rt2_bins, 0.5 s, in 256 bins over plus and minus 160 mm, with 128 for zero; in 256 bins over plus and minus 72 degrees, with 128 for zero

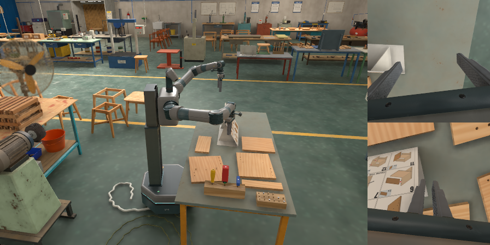R 580 -192 148, 0 0 -100, -50 -87 0, 16. L 561 417 358, 0 0 -100, 0 100 0, 128. Base. Camera 196 -2174 1220, -1 90 -44, 100 0 -1

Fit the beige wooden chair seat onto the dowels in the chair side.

0 128 128 128 128 128 128 223 128 128 128 128 128 128 0 136 143 127
